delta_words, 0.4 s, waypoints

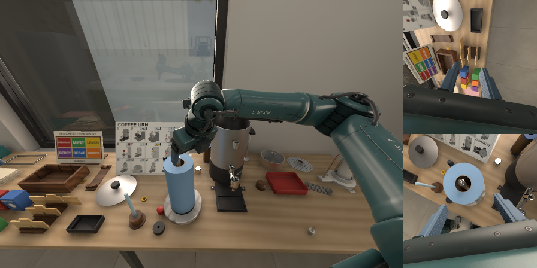R -40 268 333, -24 91 33, 79 -1 62, 90. L -474 211 207, -20 94 29, -25 23 -94, 40. Base. Camera 591, 0 50 86, 100 0 0

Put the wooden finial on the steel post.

R right 140 up 26 near 8 tipnear 2 ccw 14 tipright 8 close 18 L right 0 B500500500
